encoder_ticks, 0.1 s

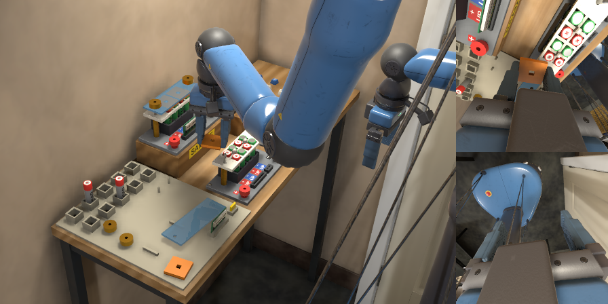R joints 1 -47 129 0 -82 0, 151 -216 98, 0 0 -100, 0 -100 0, 94. L joints -30 13 86 -1 -99 -37, 455 -2 119, 0 1 -100, -92 -39 -1, 42. Torso joints 833. Base. Camera -169 864 876, 45 -67 -60, -82 -58 3
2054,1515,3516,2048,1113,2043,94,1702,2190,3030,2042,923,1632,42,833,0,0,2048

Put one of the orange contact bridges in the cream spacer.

2056,1515,3516,2048,1114,2041,94,1640,2214,3019,2044,909,1553,38,833,0,0,2048
